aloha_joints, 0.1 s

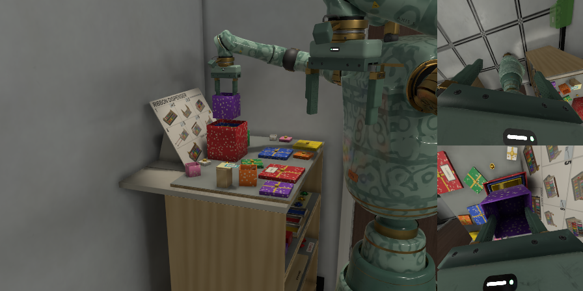R joints 108 75 -85 86 141 -133 3, 454 -512 266, 0 0 -100, 84 -54 0, 61. L joints 143 72 -104 110 -126 146 -168, 379 379 368, 1 0 -100, 50 -86 0, 110. Torso joints 316. Base. Camera 664 1003 502, -11 -95 -28, -99 12 -3
[2.500, 1.258, -1.821, 1.923, -2.194, 2.554, -2.929, 1.00, 1.893, 1.312, -1.481, 1.501, 2.455, -2.328, 0.053, 0.56, 0.316, 0.000, 0.000, 0.000]

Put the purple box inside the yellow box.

[2.499, 1.258, -1.821, 1.922, -2.194, 2.554, -2.929, 1.00, 1.865, 1.317, -1.474, 1.508, 2.419, -2.284, 0.019, 0.59, 0.316, 0.000, 0.000, 0.000]
